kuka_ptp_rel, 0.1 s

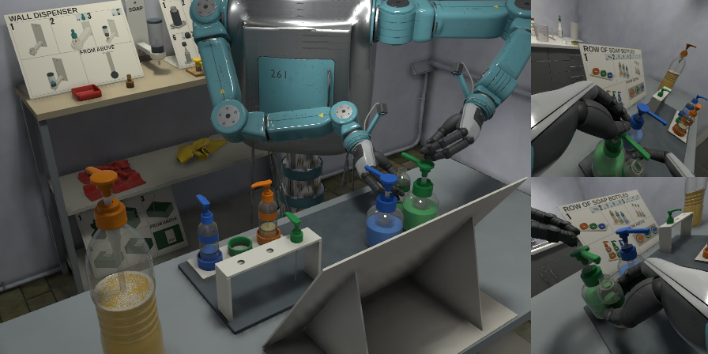R joints 48 -14 -88 87 -15 -70 137, 387 276 77, 20 80 -56, 97 -26 -2, 31, tips 15 22 124, 24 68 125, 6 69 125. L joints 86 103 -98 126 114 -13 31, 421 323 191, 22 -79 -58, -97 -26 0, 0, tips 16 -42 123, 23 -52 125, 6 -49 124. Torso joints 311. Base. Camera 1510 220 707, -86 -19 -48, -21 98 -2

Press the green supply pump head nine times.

R: PTP_REL {A1 0.01, A2 -0.05, A3 0.01, A4 -0.13, A5 0.03, A6 0.07, A7 0.00}
R: GRIP(16.3)
L: PTP_REL {A1 1.09, A2 -0.89, A3 -3.02, A4 -0.88, A5 2.44, A6 1.42, A7 -3.63}
